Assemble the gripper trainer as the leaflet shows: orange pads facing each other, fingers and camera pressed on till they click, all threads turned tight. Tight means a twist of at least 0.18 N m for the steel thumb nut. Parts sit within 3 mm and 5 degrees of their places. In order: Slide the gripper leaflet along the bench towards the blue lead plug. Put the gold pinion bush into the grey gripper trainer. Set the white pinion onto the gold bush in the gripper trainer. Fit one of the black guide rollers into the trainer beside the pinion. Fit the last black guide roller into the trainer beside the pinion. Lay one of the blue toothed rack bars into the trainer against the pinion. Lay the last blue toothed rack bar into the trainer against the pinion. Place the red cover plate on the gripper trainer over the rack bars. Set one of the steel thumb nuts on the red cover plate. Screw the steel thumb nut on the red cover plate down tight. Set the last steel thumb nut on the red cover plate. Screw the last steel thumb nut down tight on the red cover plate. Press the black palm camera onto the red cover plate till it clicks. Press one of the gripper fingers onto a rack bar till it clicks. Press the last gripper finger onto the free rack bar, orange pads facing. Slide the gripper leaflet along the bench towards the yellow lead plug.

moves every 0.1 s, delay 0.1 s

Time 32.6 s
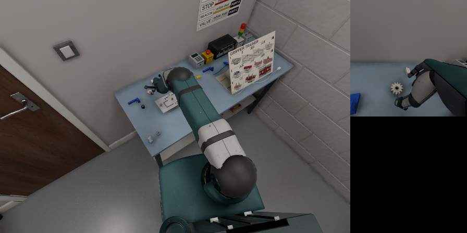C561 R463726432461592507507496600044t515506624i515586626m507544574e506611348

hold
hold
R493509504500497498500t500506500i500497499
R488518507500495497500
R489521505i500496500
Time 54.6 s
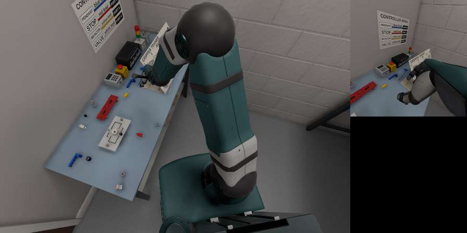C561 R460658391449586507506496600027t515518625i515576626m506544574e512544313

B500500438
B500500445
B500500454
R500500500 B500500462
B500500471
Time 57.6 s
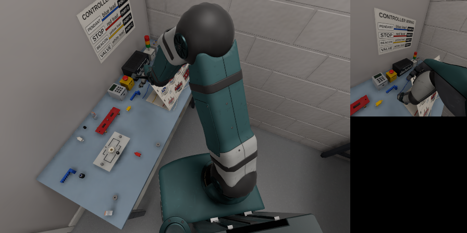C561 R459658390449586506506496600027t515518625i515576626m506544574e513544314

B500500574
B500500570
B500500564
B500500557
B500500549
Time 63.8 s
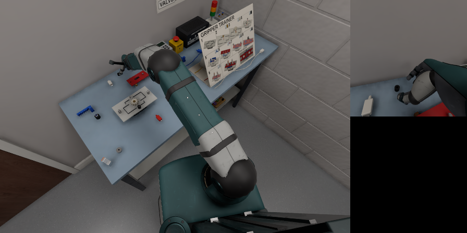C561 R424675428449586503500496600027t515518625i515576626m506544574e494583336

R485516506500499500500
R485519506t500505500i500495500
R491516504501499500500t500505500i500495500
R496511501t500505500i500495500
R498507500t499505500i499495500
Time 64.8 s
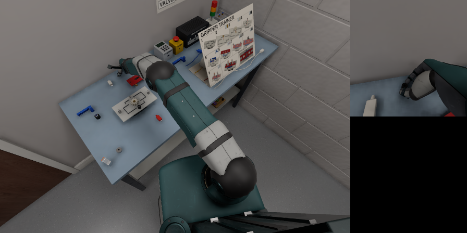C561 R418684430449586502498496600007t516531625i516561626m506544574e491595338

Rt499501499i500498499
Rt500505498i501495498m500500499
Rt500509497i501491497m500500497
Rt500508498i501493498
Rt500505499i501496499m500500497
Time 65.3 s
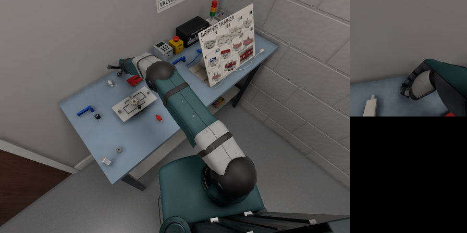C561 R418684430449586502497496600004t516532624i516558626m506544573e491595338

R500499501t500504499m500500497
R500495501m500500497
R501489499m500500497
R506475489
R511465479
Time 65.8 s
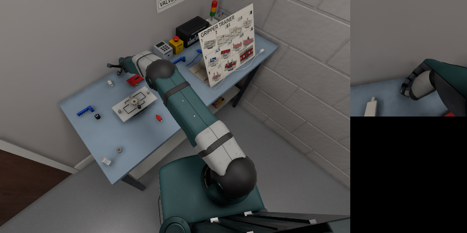C561 R418681429449586502498496600005t516532624i516559626m506544568e491593338

R516466468500499500500
R520474460t500505499
R522481456t500506498i500495498m500500499
R523486453499498499500t500507498i500494498m500500498
R523492451t501508498i501493498
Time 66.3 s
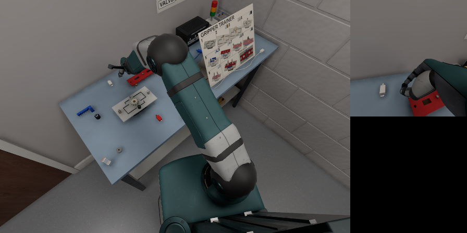C561 R429666410448586502496495600004t515532624i516559625m506544568e497567328

R523495451500498500500t501508498i501492498m500500497
R523499452500498500500
R523501453499498499500m500501497
R520504457
R516505465499498500500
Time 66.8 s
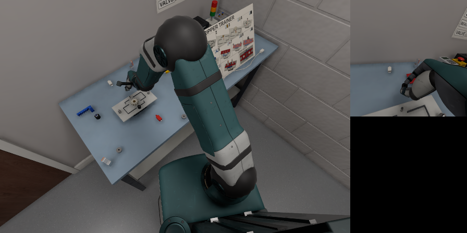C561 R442664384449586500493495600004t515533624i516559626m506545564e503551316

R508504479
hold
Rt501507499i501493498
Rt501504499i501496498m500499501
Rm500499503
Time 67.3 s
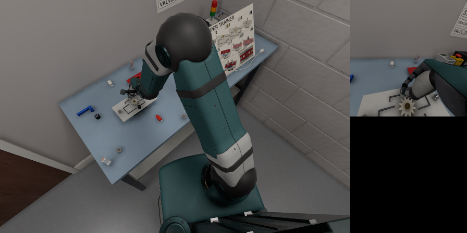C561 R445666377449586499492496600005t515532624i516559626m506545563e505548313

hold
R500502500i500496499m500500503
R500505500
R500507501
R500507501
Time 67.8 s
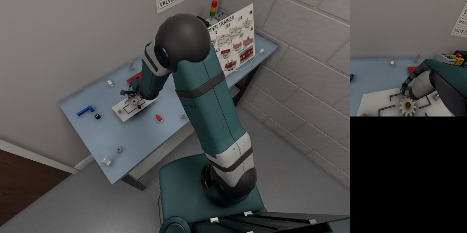C561 R444667377449586499492496600004t516532624i516559625m506544567e504548314

R500505500
hold
hold
hold
R501503500
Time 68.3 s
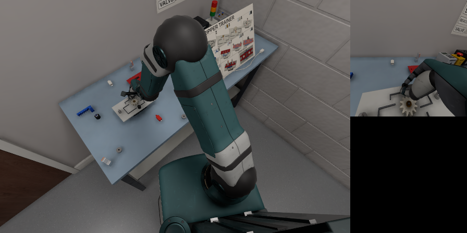C561 R444669377449586499492496600004t516532624i516559626m506544567e503550315

R501506500
R501506500500500500500
R500505500
hold
hold
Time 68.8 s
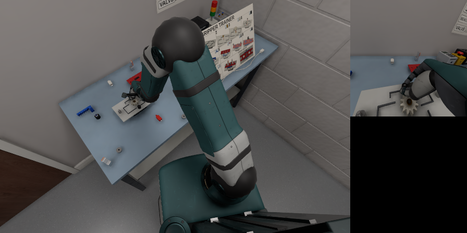C561 R444671377449586499492496600004t516533624i516559626m506544567e502551316

hold
Rt500502500i500498500
Rt500499500i500499500
Rt500498500i500502500
Rt500496500i500504500
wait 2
Rt499497500
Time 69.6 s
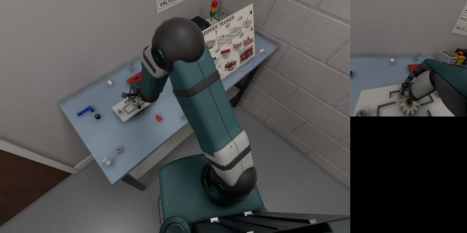C561 R444671377449586499492496600008t517531624i516563626m506544567e502551316

Rt499496500
R500500500
Rt499496501
hold
hold
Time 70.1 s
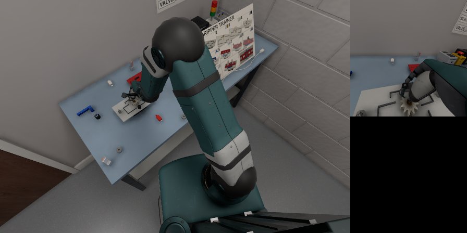C561 R444671377449586499492496600011t517529624i516564626m506544567e502551316

R501493500t498495500i499504499
R503486502500500499500t498487500i500509499m500499503
R512483514501497492500t499491500m500499505
R523484528502494485500t500496500i500506500
R529488536503493483500t500501500m500500504
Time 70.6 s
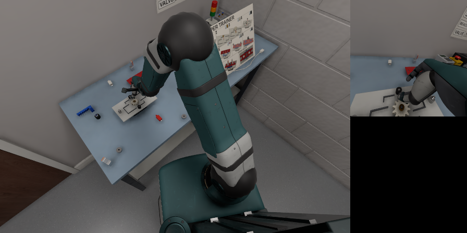C561 R448666381456590499489496599024t515518624i515572625m506543571e505548314

R531492538503493484500t500502500
R533495539503493485500m500500502
R534497538503493486500
R534498538504493487500
R534499538504493488500
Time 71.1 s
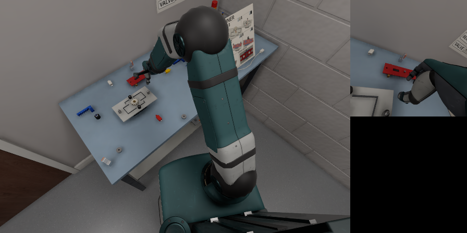C561 R467663401484599499474496596023t515520624i515573625m506543574e513548319

R534501538504493488500
R534501538504493489500
R534501537505493489500
R535502537506492489500
R535502537506492489500
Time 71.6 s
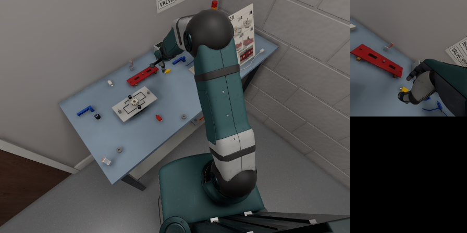C561 R486663422505600506460496592023t515520624i515573625m506543574e518554328

R534503537506492489500
R534504536507491488500
R534504536508491488500
R534505536509491488500
R533505535510491487500
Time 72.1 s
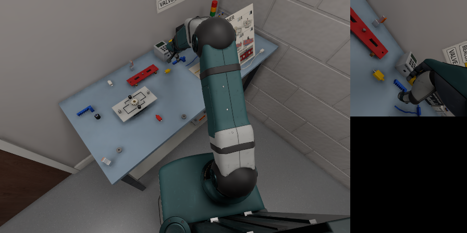C561 R505665442525595521445496583023t515520624i515573625m506543574e524563337

R529505530510491488500
R523505524509493490500
R514503513506496494500
R505501504
hold
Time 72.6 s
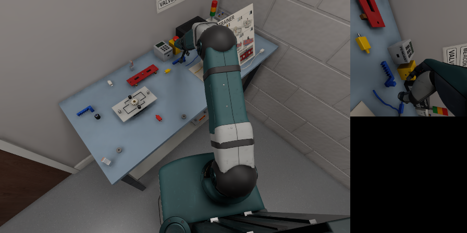C561 R517667455537585537434496575023t515520624i515573625m506543574e528572343

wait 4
R499500500
hold
hold
hold
R498512503t500505500i500496500
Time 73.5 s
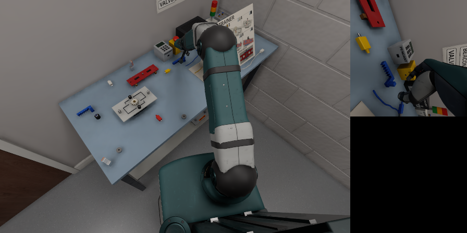C561 R517667455537585537434496575023t515520624i515573625m506543574e528572343

R496524507500499500500
R497526507i500495500
R500520505t500504500i500495500
R501512503t500504500
R501507502t500504500i500495500
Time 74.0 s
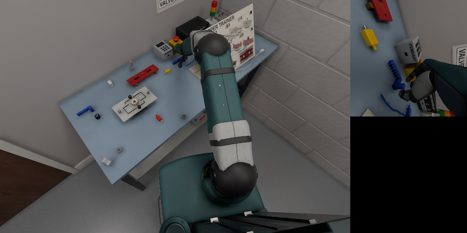C561 R516678458537585537434496575014t515526624i515567625m506543574e528580347

R500503500t500504500i500495500
R500501499500500500500t500504500i500495500
R500500500t499504500i500495500
Rt499504500i500495500
Rt500504500i501495500
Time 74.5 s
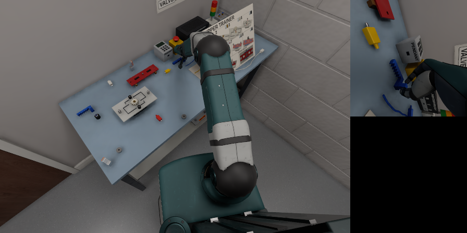C561 R516679458537585537434496575005t515532624i516561626m506543574e528581348

Rt500504500i501495500
Rt500501500i500499500
Rt500504498i500495498m500500499
Rt501505498i501494498m500500497
Rt501507498i501493498
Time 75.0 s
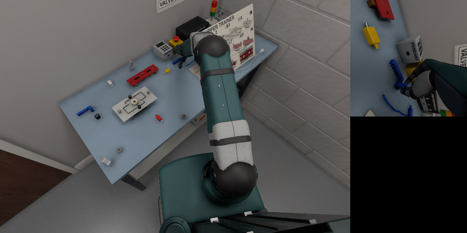C561 R516679458537585537434496575002t515534624i516557626m506543574e528581348

Rt501508498i501493498m500500497
R500497500t501512497i502489496m500500497
R500492497t501513497i502488496m500500497
R498486485500499500500m500500497
R495481471501498500500t501512496m500500497
R492484462500497500500m500500497
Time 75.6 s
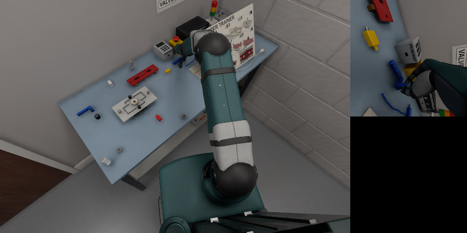C561 R516676455537585538433496574000t515535624i516557626m507544568e528577346

R490492458500497500500
R489501457499497500500m500500497
R488506458499497500500
R489511465499497500500
R492515474499498500500m500501498
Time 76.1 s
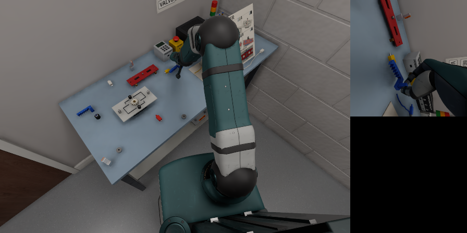C561 R510673433535584540429496571000t515535624i516557626m507544564e525561336

R495514486
R498510496
R500506499
R500503500501499499500
R500503499507494495500
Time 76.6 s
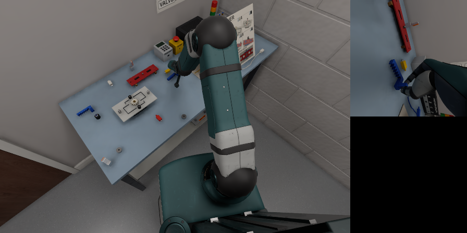C561 R507679426534585540428496569001t515535624i516557626m507545563e524562336

R499505497512490490500
R499504498509492493500
R500503499503497497500
hold
hold
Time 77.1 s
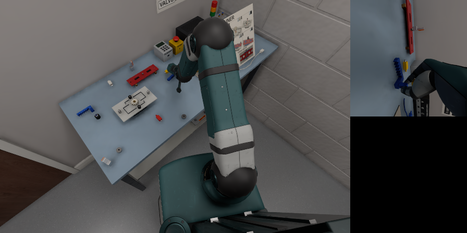C561 R507679426537575554420496560001t515535624i516557626m507545562e523563337

Rt501506499i501493498
Rt500499500i500499500
Rt500498500i500502500
Rt500496500i499504500
Rt500490500i499512499m500500502
Rt501489500m500497504
Rt501494500i500508500m500499507
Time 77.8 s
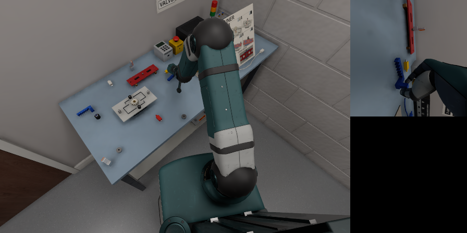C561 R507680426537575554420496560011t514528624i515565626m507545563e523563337

Ri500502500m500500504
Rm500500506
Rm500500505
R500499501495504504500m499500505
R501498503487512512500
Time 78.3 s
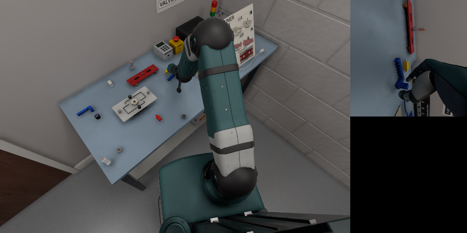C561 R507680426537576553421496561017t515524624i515569625m507543572e523563337

R502497505483519517500
R502497505483522519500
R502497504485523519500
R502498503487525519500
R502498502490526520500
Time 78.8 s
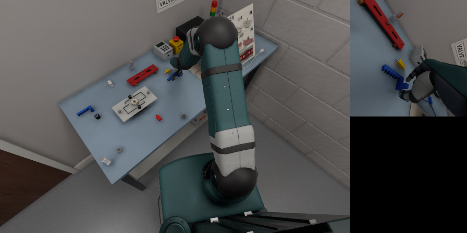C561 R507679426521596517451495587017t515524624i515569625m506543574e525563337

R503499502493526520500
R504499501495526520500
R504500500497526520500
R504500500499526521500
R504501499502526522500
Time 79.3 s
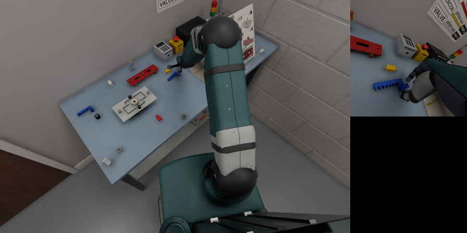C561 R508679426490599504496496600017t515524624i515569625m506543574e527563338

R505501498504525522500
R504501498506523523500
R503502497509522524500
R503503496512520524500
R503504496514517525500
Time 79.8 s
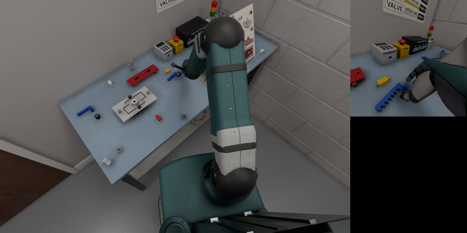C561 R508679426452583529547496588017t515524624i515569625m506543574e529563338

R502504497517515525500
R502504497514510520500
hold
R500500499502501502500
hold
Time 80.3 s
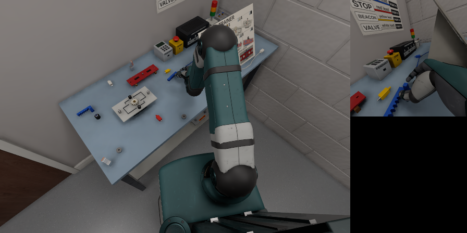C561 R509679426438556554564496577017t515524624i515569625m506543574e529571343

hold
R501501501t500505500i500495500
R502501501499500499500
Rt500505500i500495500
R501500500t500504500i500494500
Rt500504500
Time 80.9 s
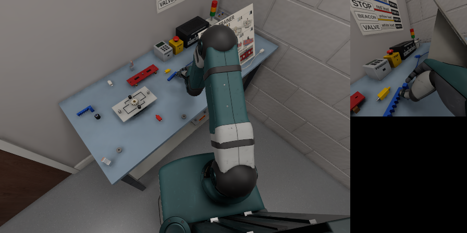C561 R509680426438557554564496577010t515529624i515565626m506543574e529571343

Rt500504500i501494500
Rt500504500i501494500
Rt500504500i501494500
Rt500502500i500497500
Rt500504499i500496498
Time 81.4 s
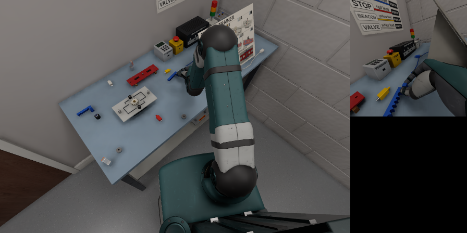C561 R509680426438557554564496577002t516533625i516558626m506543574e529571343

Rt500505498i501494497m501500497
Rt500507498i501493498
Rm500500497
Rm500500497
R500500500499499498500m500500497
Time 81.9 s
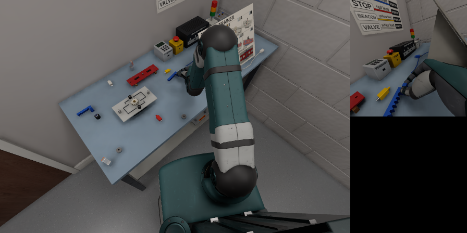C561 R509680426438557554564496577001t515534624i516557626m507543571e529571343

R499500501493495490500
R498499503487491482500m500500497
R498499503487489481500
R499499503489488482500
R499499502491488483500
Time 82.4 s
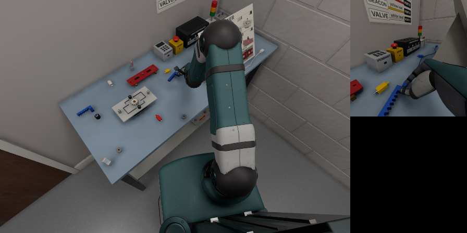C561 R509680426447576538553495584001t516534624i516557626m506544567e529566340

R498499502492488485500
R498499502494488486500
R498499502495488487500
R498500502496488488500
R498500502497487488500
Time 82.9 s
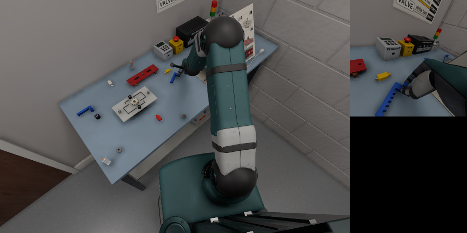C561 R509680426465592516531496595001t515534624i516557626m506544567e529563338

R498500501498487488500
R498500501498488489500
R498501501499488490500
R498501501500488490500
R498501500500487490500
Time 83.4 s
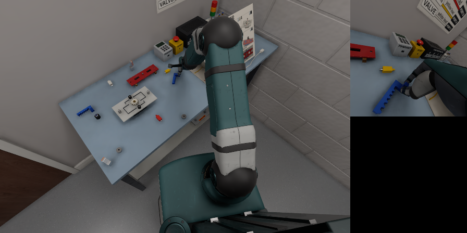C561 R508680427483598505507496600001t516534624i516557626m506544567e528563338

R498500500500487490500
R498500500501487490500
R498501500502487490500
R498501500502488491500
R498501499502488491500
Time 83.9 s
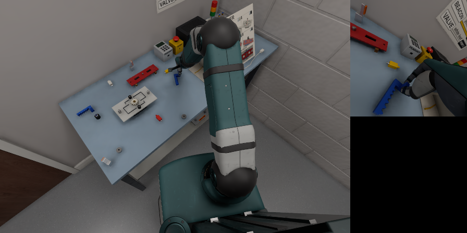C561 R508680427501600505481496598000t515535624i516556626m506544567e527564338

R498501499503487491500
R498500499504487491500
R498501499504487491500
R499501499505487490500
R499501498505487490500
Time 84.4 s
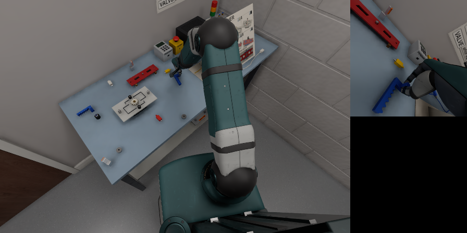C561 R508681427517598513457496590000t515535624i516556626m506544567e525564338

R498502498506488491500
R498502498507488490500
R499502498508487490500
R499502498509487489500
R499503497510487489500
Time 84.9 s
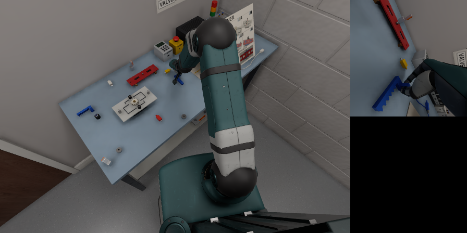C561 R508681426530590530436496577001t515534624i516557626m506544567e524563337

R499503497512488489500
R500503497513489489500
R500502498509493493500
hold
hold
